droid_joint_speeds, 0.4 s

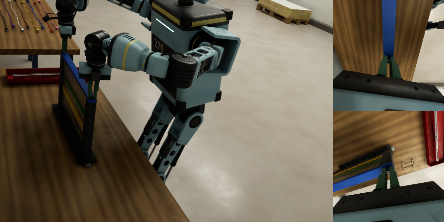R joints 117 38 -109 92 -77 81 60, 499 -212 323, -1 1 -100, -15 -99 0, 9. L joints 105 41 -91 93 93 -91 -50, 498 221 322, 0 0 -100, -98 21 0, 9. Torso joints 503. Base. Camera 889 1298 946, -49 -72 -49, -87 46 20

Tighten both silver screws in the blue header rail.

[0.09, -0.03, -0.14, 0.00, 0.08, -0.09, 1.93, 1.00, -0.04, 0.01, 0.04, 0.02, -0.04, -0.01, -2.14, 1.00, 0.002, 0.000, 0.000, 0.000]
